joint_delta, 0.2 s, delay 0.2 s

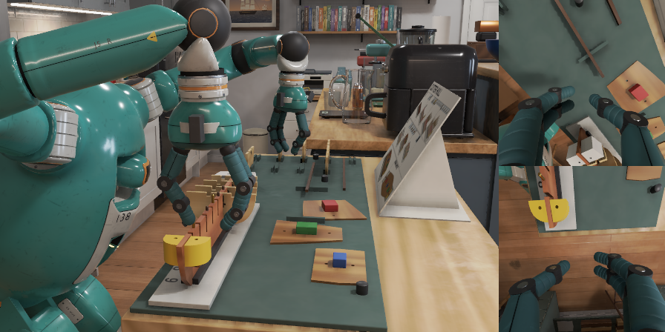R joints 114 108 -69 98 108 -104 20, 435 -466 166, 2 1 -100, 100 0 2, 34, tips 0 -26 145, 12 25 146, -12 25 147. L joints 128 71 -79 105 -69 95 26, 478 175 129, -3 1 -100, 80 -60 -3, 21, tips 0 19 145, 12 -18 147, -12 -19 146. Torso joints 380. Base. Camera 594 -1109 384, -16 96 -23, 99 16 0

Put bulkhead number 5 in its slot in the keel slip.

R499500499501500501500499t500500500i500501500m500500500 L467574476416473514488502t500500500i500499500m500501500 T501 B500500500
